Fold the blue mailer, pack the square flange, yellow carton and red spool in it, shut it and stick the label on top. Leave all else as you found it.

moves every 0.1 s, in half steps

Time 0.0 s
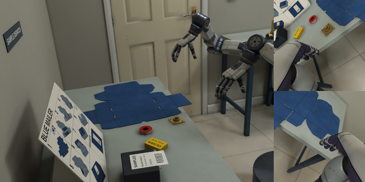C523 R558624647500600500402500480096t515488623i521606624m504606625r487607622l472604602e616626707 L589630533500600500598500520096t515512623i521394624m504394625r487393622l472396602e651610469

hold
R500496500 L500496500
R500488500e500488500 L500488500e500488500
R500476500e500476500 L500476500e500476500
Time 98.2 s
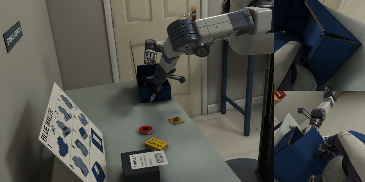C523 R509635650477571434520437425044t515516624i521573625m504578625r488578622l473580609e589620684 L505655592454589497503498400058t515489625i521417625m504417625r487417622l473414609e536559506

R491522459525508506500i500507501
R491522466539514502500i500506501
R492520475548518502500
R491522482549518500500 Li504505501
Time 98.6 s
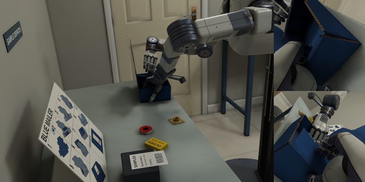C523 R508640644470584456515458410048t515516625i521581626m504578625r488578622l473580609e593621684 L505655592454589497503498400058t515489625i521416626m504417625r487417622l473414609e536559506

R493524485549518500500i501500500
R493528488548518502500i501498499 Li504506500
R493532488544518504500t500503499i500500499r500496500l500496500
R492534491538516505500t500508499i500497499m500499500
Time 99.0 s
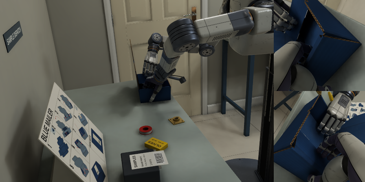C523 R507645642465593492503492400048t515516624i521581625m504578625r488577622l473579609e595620687 L505655592454589497503498400058t515489625i521416625m504417625r487417622l473414609e536559506

R492530495526510505500t500508499m500498500
R495518499513504502500i500496500
R496508498t501508499i500497500m500498500l500499500
R496506498500500500500r500499500
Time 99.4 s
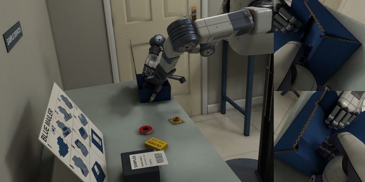C523 R506648643463593505498505400044t514518624i521578625m504576625r488574622l472576609e596620687 L505655592454589497503498400058t515489625i521417625m504417625r487417622l473414609e536559506

Rt501505500l500499500 Li505506500
Rt501504500i500500501
R495506499498498501500t502509499i500497500m500499500
R490508503500496507500t502515498i499494500m500497500 Li504507501
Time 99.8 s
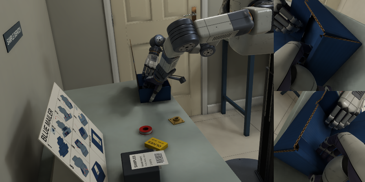C523 R506649643461592505499505400043t515519624i521578625m504575625r488574622l472576609e596621687 L505655592454589497503498400058t515489625i521416625m504417625r487417622l473414609e536559506

R487510506500496512500t502517497i499493499m500496499r500499500l500499500
R484510508499494514500t501517497i499492499m500496499r500498500l500498500
R483512506498494515500t500516497i500491499m500496499r500497500l500497500
R483512506498494515500i500490499m500496500r499497500l500497500 Li504505500
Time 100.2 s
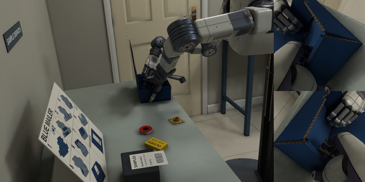C523 R503650644451587503502505400027t516529623i521572625m504570624r488571622l472573609e598621687 L505655592454589497503498400057t515489625i521419626m504417625r487417622l473414609e536559506

R484510505499494514500t499513497i500490499m500496500r499497500l500497500
R488506503t500514496i500490498m500496499r500496500l500496500
Rt500514496i500490498m500495499r500496500l500496500 Li504503500
Rt500514496m500495499
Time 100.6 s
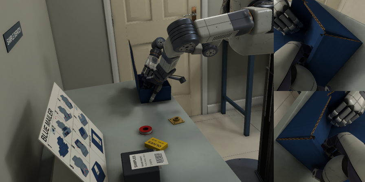C523 R502651645447585503504505400020t516533622i521569625m504567624r487567622l472569609e600621687 L505655592454589497503498400056t515489625i521419625m504417625r487417622l473414609e536559506

Rt499510498i499493499m500496500r500498500l500498500 Li504502500
R491504501497498502500t500515495i499489497m500496499
R485504502492492507500t500518494i499487497m500495499
R483504503489486509500t501520493i500485496m501493498r500498500l500498500 Li504501501
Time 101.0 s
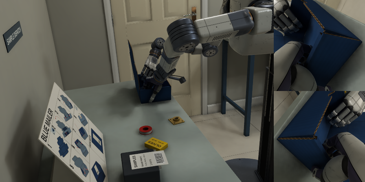C523 R501651645445583498507502400018t516534622i521568625m504566625r487565622l472567609e600622687 L505655592454589497503498400056t515489625i521419625m504417625r487417622l473414609e536559506

R486504504488486507500t501520493m501492498
R490504506487490506500t501521492i499484495r500498500l500498500
R492504507486490504500t500522492i499483495m500491497 Li504500501
R492504507485490502500t500522491i499481494m500490496r500498500l500498500 Li504499501
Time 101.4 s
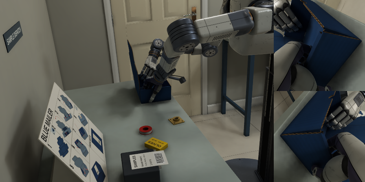C523 R500651646442580486516494401016t516536622i521568625m504566625r487564622l472565609e600622687 L505655592454589497503498400056t515489625i521419625m504417625r487417622l473414609e536559506

R492504507485490502500t501523491m500489495r501495498
R492504507485490502500i499479493m500488495r501494498 Li504498501
R492504507485490502500
R492502507485490502500 Li504497500
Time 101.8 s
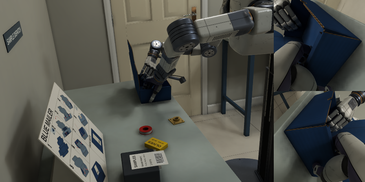C523 R500651647443578474522485404004t516541621i521560623m504561623r488562621l472564609e598622686 L505655592454589497503498400056t515489625i521420626m504417625r487417622l473414609e536559506

R494502506485490502500t500519492i499487495m501491496r500494498l501497499
R493502504489494502500t500518493 Li504496500
R494502501498500504500t500517493
R496502500505506504500r501494498
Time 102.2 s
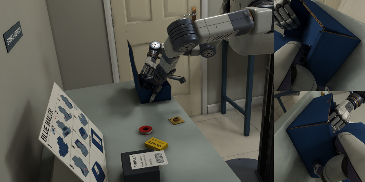C523 R500651647442576470526482405004t516542621i520560624m504561624r487562621l472564609e597622686 L505655592454589497503498400057t515489625i521418625m504417625r487417622l473414609e536559506

R496504498507508503500 Li505497501
R496506498507508503500
R496508498507508503500 Li505496501
R496508498505508501500
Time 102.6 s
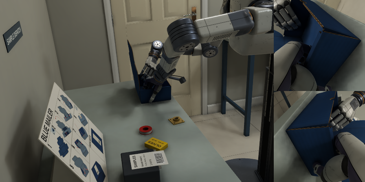C523 R500651647439576478520489403004t516541621i520560623m504561624r488561621l472563609e600622686 L505655592454589497503498400057t515489625i521418625m504417625r487417622l473414609e536559506

hold
R495508499498502501500
Li505495501
hold
R495510499498500501500t499514495i501490497m500492497r500494498
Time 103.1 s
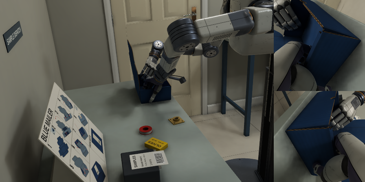C523 R500651647438576480519490402004t516541621i520560623m504560623r488561621l472563609e601622686 L505655592454589497503498400057t515489625i521418625m504417625r487417622l473414609e536559506

R495516499498500504500t499512496i501491497m500493497
R496520500499500505500t498510496i500492497l501499500
R496526500499500505500t499511496i500494498
R496530500499500505500t500510497i500495499m500495498l500499500 Li506495500
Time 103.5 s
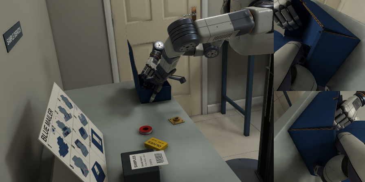C523 R500652646435573479520490402004t513540622i521559623m504559623r487560621l473562609e602623686 L505655591454589497503498400057t515489625i521417626m504417625r487417622l473414609e536559506

R497530502499500505500
R497534502499500505500t505515494i499495498m500498500r501498500
R497540502499500505500t505517494i499494498m500496500
R497542502499500505500
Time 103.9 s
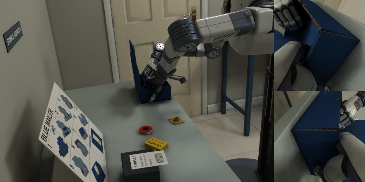C523 R500653646432570479519490402004t512540622i521559623m504560624r488560622l472562609e604624685 L505655591454589497503498400058t515489625i521416625m504417625r487417622l473414609e536559506

Rt505516494r500497499
R497538502499500503500 Li505498501
R496528500504502500500
R495516499508504498500 Li505499501
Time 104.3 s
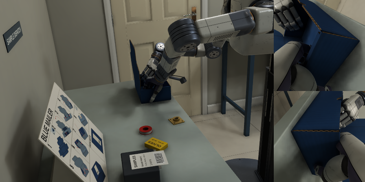C523 R500653646433572482517492402004t512540622i521559624m503560625r487561622l472562609e604624685 L505655592454589497503498400058t515489625i521416626m504417625r487417622l473414609e536559506

R495506499510508497500
R495500499508508498500
Rt505515494 Li504497500
R494502501500502500500
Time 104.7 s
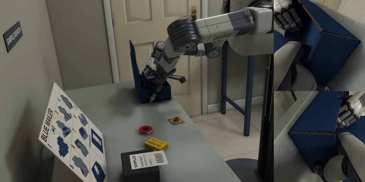C523 R500652646434574489513497401005t513540622i521559624m503560625r488560622l472562609e604624686 L505655592454589497503498400057t515489625i522417626m504417625r487417622l473414609e536559506

Rt504516494i500493498m501495498
hold
L501520497495498499500
L503512498495490499500
L505504497495484499500i503497501
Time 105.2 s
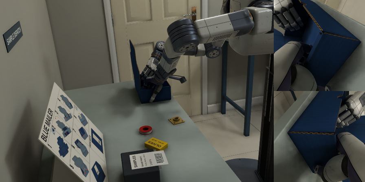C523 R500652646434574490513497401004t513540622i521559624m504560625r488560622l472562609e605624686 L505655592454589496506498400058t515489625i522416625m504417625r487417622l473414609e536560506

R496502500 L506496499495482499500e497492514
R496500498 L505492497495486499500
R497500488500502500500 L500494488i499501500
R498500478500504500500t503515494r500498499 L493498474498502501500i497503500
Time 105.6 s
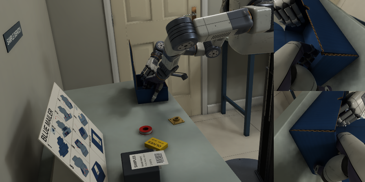C523 R499652646434574490512497401004t513540622i521560624m504560625r488560622l472561609e604623685 L506653590456589489515495401059t515489625i524414626m504417625r487417622l473414609e536558507

R497502464500504500500t502510497i499495499m500496499 L486500462500504500500
R496502455500506500500 L483500457500506500500
R494500452500508500500i499495498r500499500 L481500453500508500500
R495500449500508500500t502511496 L480502447500508500500
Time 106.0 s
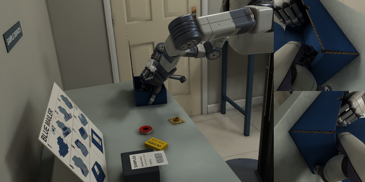C523 R498652637433574493508498400005t513539623i521559625m504560625r487560621l472561609e604625682 L503653581455589491511495401058t515489625i522417626m504417625r487417622l473414609e538555500

R495500445500508500500t502513496i500494498m500496499e491522470 L479502445500508500500
R494502443500508500500t502512496m500495498 L477500443500508500500i499500499
R496500444499508498500 L479500445500508500500
R497502448500508500500 L481500449500506500500
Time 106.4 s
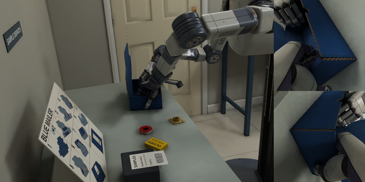C523 R497652625434575497502498400005t513540623i521560625m504560625r487560622l472561609e602629675 L498653570455589494505496400057t515489625i521417625m504417625r487417622l473414609e541552493

R495502454498506501500 L484502454500506500500
R496500458498506501500 L484502458500506500500
R496500467500504500500 L488502468
R498502478 L491504477500502500500
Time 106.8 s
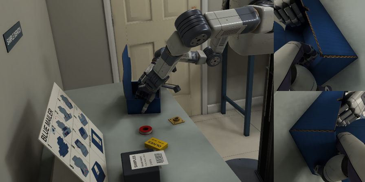C523 R496652617433574500497497400005t513540623i521560625m504560625r487560622l472561609e600631669 L495653561454589496501496400058t515489625i521417625m504417625r487417622l473414609e543550489

R498504489500502500500 L497512490
Rt501512496 L499522498
Rt501513495 L500524500
L499526498499500498500
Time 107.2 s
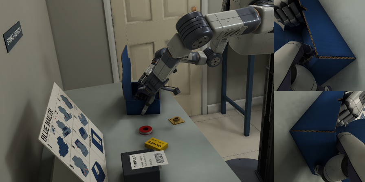C523 R496652615433574500496497400005t512540623i521560625m504560625r487560622l472561609e600632668 L495655560454589497500497400057t515489625i520418625m504417625r487417622l473414609e543552488

Rt502514494i499492497r501498499
Rt503516494i499491497m500494498 L498524497
Rt503518492i500490496m500493497 Li502497502
Lt500500499i503497502
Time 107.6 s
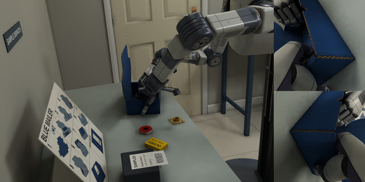C523 R496652615433574500496497400004t512540623i521560625m503560625r488560622l472561609e600632668 L495655560455589499500498400056t515489625i519419624m504417625r487417622l473414609e543553488

Rt502511496i500494498m501496498r500499500
Rt500502500i499499500m500499500r500499500 Li503496501
Rt500498500i499502500m500502500r500502500l500502500 Li504495501
Rt500496500i499504500m500504500r500504500l500504500
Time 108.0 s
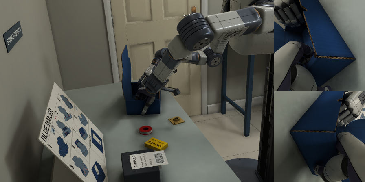C523 R496652615433574500496497400007t512539623i520561625m503561626r488561622l472562609e600632668 L495655560455589499500499400056t515490624i519420625m504417625r487417622l473414609e543553487

Rt501490500i500508500m500508500r500508500l500508500 Li505494501
Rt502476501i500522500m500517500r500519500l500515500 Lt500499501
Rt502473501i501522501m500521500l499519501 Li505493501
Ri501515500m500515499r500512500l500515501 L498526497i505493501
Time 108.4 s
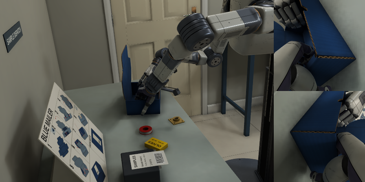C523 R497652615433574500496497400046t513518624i520581625m504577626r488578622l472578610e600632668 L494655560454589499500499400056t515489624i520419625m504417625r487417622l473414609e543553487

Rt501490500m500508500r500508500l501507500 Li505493501
Rt501497500l501504499 Li505492501
Rt501499500
Li505492500
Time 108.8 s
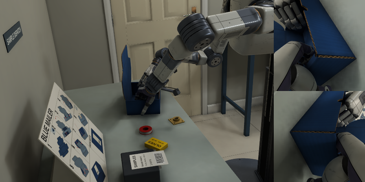C523 R497652615433574500496497400062t515508624i521586625m503585626r488586622l473587609e600632668 L494655560454589499500499400056t515489625i521419626m504417625r487417622l473414609e544553487

hold
Re490484534 Li505491500
Re479468562 Lt500501500
Re476460568
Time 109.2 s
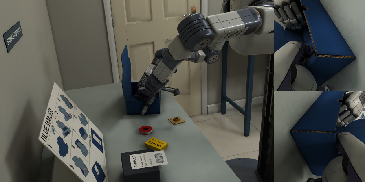C523 R496652615433574501496497400062t515508624i521586625m503585626r488586622l473588609e598628674 L494655560454589499500499400056t515489625i521418625m504417625r487417622l473414609e543553487

Re475458562
Re473456556 Li505491501
Re472456550
Re474460542 Li505490501
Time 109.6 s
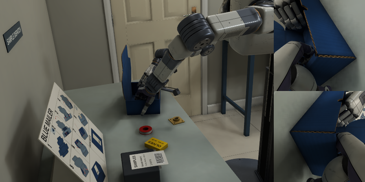C523 R497652615433574501496497400062t515508624i521586625m503585626r488586622l473588609e593619686 L494655560454589499500499400057t515489625i521418625m504417625r487417622l473414609e543553487

R496502500 Lt500500499
R497496499
R502482499
R503464501 Li505489500
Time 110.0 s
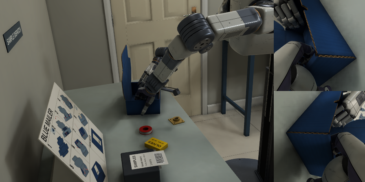C523 R497649615433574500496497400062t515508624i521586625m503585626r488586622l473588609e591616690 L494655560454589499500499400057t515489624i521418626m504417625r487417622l473414609e544553487

R504442502 Lt500500501
R505430509495502499500
R504432526481504495500 Li505489500
R499444545466506495500
